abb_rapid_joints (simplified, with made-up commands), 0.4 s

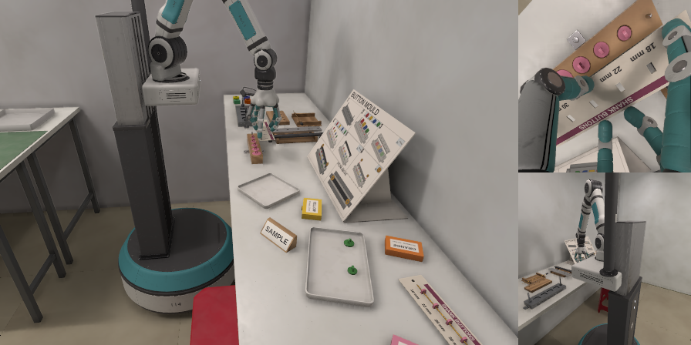R joints 26 20 129 0 31 -25, 418 -174 907, 0 0 -100, 100 -2 0, 49, tips 0 -32 147, 90 -29 145, 18 27 146, -18 27 147, -89 -29 145. Torso joints 700. Base. Camera 239 -1378 1366, 11 87 -48, 99 -13 0
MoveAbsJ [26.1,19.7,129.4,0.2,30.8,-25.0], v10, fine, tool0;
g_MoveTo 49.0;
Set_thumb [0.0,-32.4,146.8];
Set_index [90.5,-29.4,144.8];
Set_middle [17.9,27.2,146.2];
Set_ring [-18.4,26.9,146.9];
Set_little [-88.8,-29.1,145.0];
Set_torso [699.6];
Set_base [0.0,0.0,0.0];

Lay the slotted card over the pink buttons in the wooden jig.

MoveAbsJ [28.4,21.4,133.8,0.2,24.7,-26.3], v150, fine, tool0;
g_MoveTo 34.1;
Set_thumb [0.0,-23.1,143.4];
Set_index [90.2,-29.2,145.0];
Set_middle [14.7,20.5,143.6];
Set_ring [-14.1,19.2,143.8];
Set_little [-88.7,-29.1,145.0];
Set_base [-0.2,-0.1,0.0];
